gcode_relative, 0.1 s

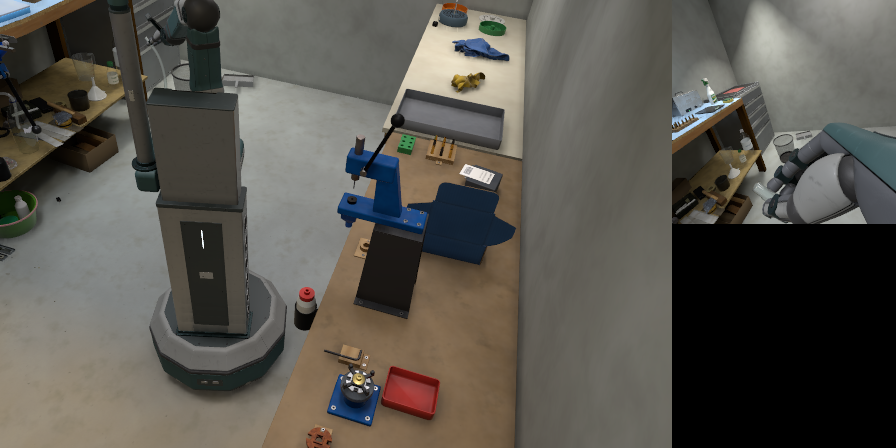R 475 270 335, 26 77 -58, 95 -32 0, 5, tips 14 36 125, 22 55 126, 4 58 126. Base. Camera -1430 -321 1169, 75 -6 -66, -1 -100 9

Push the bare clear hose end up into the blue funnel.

G91 G1 X0.0 Y0.0 Z0.0 A0.0 B0.0 C0.0 S0.0
